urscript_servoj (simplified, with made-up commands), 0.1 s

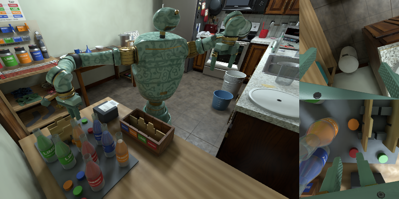R joints 101 95 -87 97 -128 116 7, 363 -573 169, -1 1 -100, -70 -71 0, 25. L joints 135 44 -97 106 163 -124 106, 426 199 349, 0 0 -100, 0 100 0, 110. Torso joints 295. Base. Camera 979 -406 615, -79 28 -55, 33 94 0
right: servoj([1.7592, 1.6634, -1.5247, 1.6942, -2.2304, 2.0306, 0.1301])
right: rq_move(196)
left: servoj([2.3533, 0.7727, -1.6987, 1.8573, 2.8424, -2.1642, 1.8562])
left: rq_move(0)
set_torso([0.295])
set_base([0.000, 0.000, 0.0000])

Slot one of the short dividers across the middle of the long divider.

right: servoj([1.7274, 1.6558, -1.5279, 1.5212, -2.2223, 1.9742, 0.1739])
set_base([0.000, 0.000, 0.0003])
